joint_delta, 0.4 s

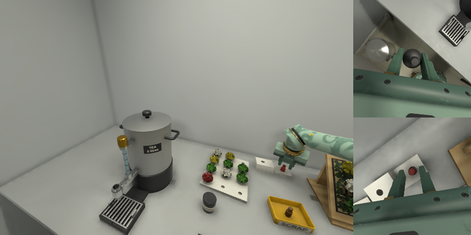R joints 107 75 -111 64 -121 71 -141, 526 -695 805, 18 -35 -92, -89 -46 -1, 30. L joints 94 68 -56 127 120 -113 79, 497 280 989, 42 -11 -90, -26 -97 0, 35. Torso joints 200. Base. Head -20 23. Camera 217 -32 1269, 86 -31 -39, -34 -94 0

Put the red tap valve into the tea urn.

R488498500498506486508500 L500500500500500500500489 B500500500 E501500
